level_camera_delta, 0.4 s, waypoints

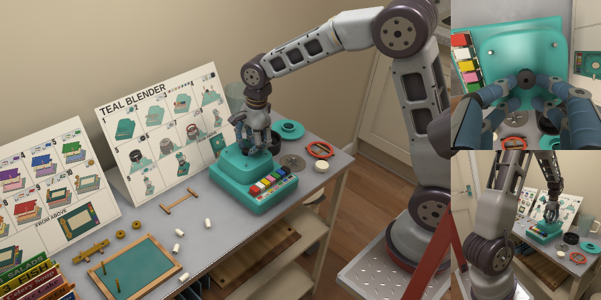R 98 807 1004, -1 100 0, -60 -1 80, 23, tips 18 -19 147, 18 20 147, -18 15 146, -18 -15 146. Base. Camera 924, 2 63 77, 100 -2 0

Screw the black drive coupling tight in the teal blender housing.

R502500483500608500485t500504499i500495499m500501499r500499499 B500500500
